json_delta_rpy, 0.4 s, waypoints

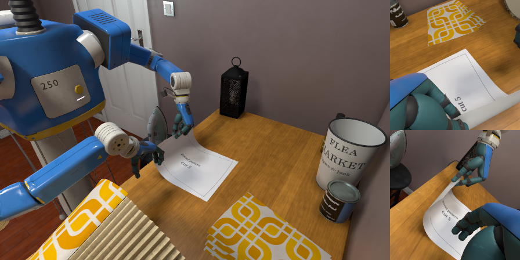R 383 74 900, 0 2 -100, 9 100 2, 73, tips 15 3 125, 21 91 126, 4 91 125. L 334 291 890, -37 -35 -86, -92 0 39, 0, tips 16 -40 125, 17 -53 126, 6 -43 68. Base. Camera 881 -339 1480, -48 67 -56, 82 57 -1

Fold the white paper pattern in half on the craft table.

{"right": {"position": {"x": -0.3, "y": -1.0, "z": 0.6}, "rotation": {"roll": 0.1, "pitch": 0.0, "yaw": 0.0}, "grip": 0.75, "thumb": {"thumb_x": 0.1, "thumb_y": 0.1, "thumb_z": 0.0}, "index": {"index_x": 0.0, "index_y": -0.4, "index_z": -0.1}, "middle": {"middle_x": 0.0, "middle_y": 0.3, "middle_z": 0.0}}, "left": {"position": {"x": 86.0, "y": -0.8, "z": 20.0}, "rotation": {"roll": 0.6, "pitch": 23.2, "yaw": 0.0}, "thumb": {"thumb_x": 0.1, "thumb_y": -6.6, "thumb_z": -1.9}, "index": {"index_x": 1.1, "index_y": 7.4, "index_z": -1.8}, "middle": {"middle_x": 0.0, "middle_y": 0.0, "middle_z": 1.6}}, "base": {"forward": 0.7, "left": -0.3, "turn_left": 0.0}}
